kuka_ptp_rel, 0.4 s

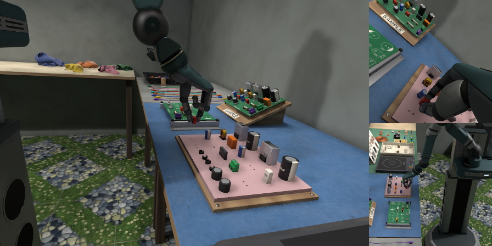R joints 90 44 127 -29 2, 74 -475 880, 2 -2 -100, -3 -100 2, 0, tips 15 37 124, 16 57 126, 6 44 66. Torso joints 725. Base. Camera -430 -310 1044, 91 -25 -33, -24 -97 8

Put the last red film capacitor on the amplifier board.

PTP_REL {A1 -0.98, A2 -0.45, A3 -3.22, A4 3.80, A5 0.25}
